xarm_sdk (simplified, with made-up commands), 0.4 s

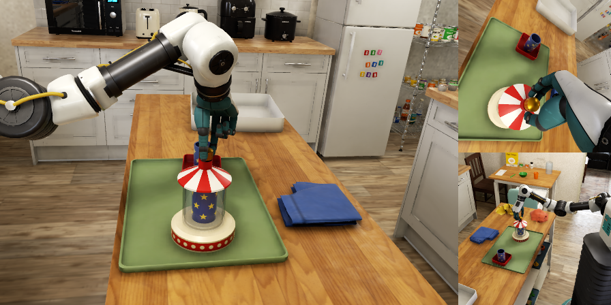R 521 -487 206, -13 -12 -98, 73 66 -18, 29, tips 15 25 125, 24 69 126, 6 69 126, -10 40 63, -22 39 58. Base. Camera 83 -1068 535, 59 69 -41, 77 -63 6
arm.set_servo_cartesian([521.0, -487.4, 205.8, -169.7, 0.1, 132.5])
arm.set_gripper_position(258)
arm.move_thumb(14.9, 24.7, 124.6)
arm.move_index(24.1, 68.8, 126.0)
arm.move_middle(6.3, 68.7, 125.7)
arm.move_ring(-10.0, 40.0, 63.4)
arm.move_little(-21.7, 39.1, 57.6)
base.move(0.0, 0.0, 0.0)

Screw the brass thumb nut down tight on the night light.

arm.set_servo_cartesian([521.8, -486.6, 205.6, -170.1, 0.0, 148.3])
arm.set_gripper_position(75)
arm.move_thumb(15.5, 35.5, 122.1)
arm.move_index(23.4, 59.9, 124.4)
arm.move_middle(6.2, 62.0, 124.1)
arm.move_ring(-10.0, 40.1, 64.9)
arm.move_little(-20.6, 38.9, 58.9)
base.move(0.0, -0.1, 0.0)
